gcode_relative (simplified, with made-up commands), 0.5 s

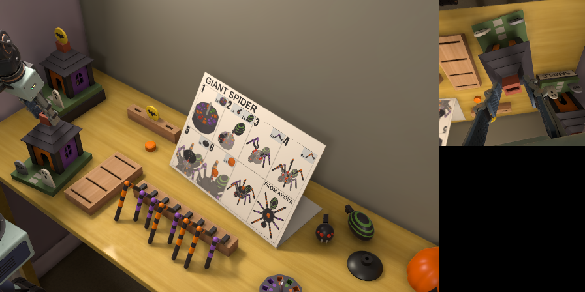R 394 145 185, 32 3 -95, -8 100 1, 48. Base. Camera -306 -869 1131, 61 40 -68, 55 -84 0

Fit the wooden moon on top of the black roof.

G91 G1 X14.6 Y-6.8 Z30.0 A0.0 B0.0 C-4.3 S22.1
